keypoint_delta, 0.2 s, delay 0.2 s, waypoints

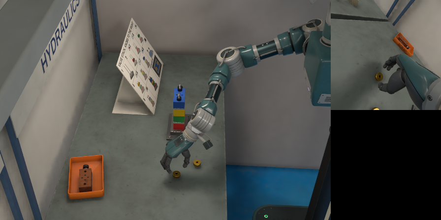R 29 1279 1210, 0 100 0, -95 1 -31, 48, tips 15 15 124, 24 78 125, 6 79 125, -10 40 66, -21 39 60. Base. Camera 1334, -1 64 77, 100 1 0

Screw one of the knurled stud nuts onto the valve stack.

R498530502504500501496500499t500500500i500500500m500499500r500500500l500500499 B500500500
